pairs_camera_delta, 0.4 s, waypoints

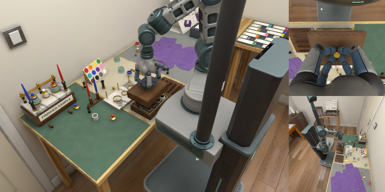R 17 -57 1080, 3 75 66, -99 10 -7, 15, tips 0 -17 156, 17 0 157, 0 18 157, -17 0 157. Base. Camera 1595, -3 -74 -67

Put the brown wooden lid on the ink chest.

position x=+11 y=+12 z=+23 rotation rx=+0.1 ry=+0.0 rz=-0.1 grip=-15 thumb thumb_x=+0 thumb_y=+20 thumb_z=-12 index index_x=-32 index_y=+0 index_z=-22 middle middle_x=+0 middle_y=-33 middle_z=-24 ring ring_x=+33 ring_y=+0 ring_z=-22
